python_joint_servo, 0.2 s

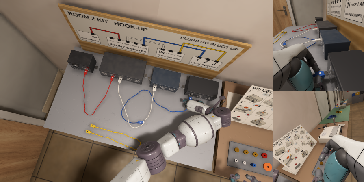R joints 16 15 -9 136 -5 -88 85, 606 -196 274, 59 43 -69, 57 -82 -3, 14, tips 24 34 133, 26 82 135, 9 54 93. L joints 60 -3 -38 39 -16 -108 155, 829 168 32, 36 31 -88, 58 -81 -5, 2, tips 25 -41 133, 27 -71 136, 9 -56 78. Torso joints 556. Base. Camera 402 260 1160, 22 18 -96, 65 -76 0
right.servo_j([0.283, 0.267, -0.159, 2.374, -0.093, -1.538, 1.488])
right.gripper.move(0.014)
right.move_thumb(0.024, 0.034, 0.133)
right.move_index(0.026, 0.082, 0.135)
right.move_middle(0.009, 0.054, 0.093)
left.servo_j([1.051, -0.050, -0.657, 0.686, -0.274, -1.885, 2.705])
left.gripper.move(0.002)
left.move_thumb(0.025, -0.041, 0.133)
left.move_index(0.027, -0.071, 0.136)
left.move_middle(0.009, -0.056, 0.078)
torso.move(0.556)
base.move(0.000, 0.000, 0.000)

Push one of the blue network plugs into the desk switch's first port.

right.servo_j([0.285, 0.267, -0.159, 2.376, -0.092, -1.539, 1.488])
right.move_middle(0.009, 0.055, 0.092)
left.servo_j([1.061, -0.043, -0.679, 0.683, -0.244, -1.889, 2.708])
left.gripper.move(0.000)
left.move_thumb(0.028, -0.061, 0.123)
left.move_index(0.031, -0.053, 0.125)
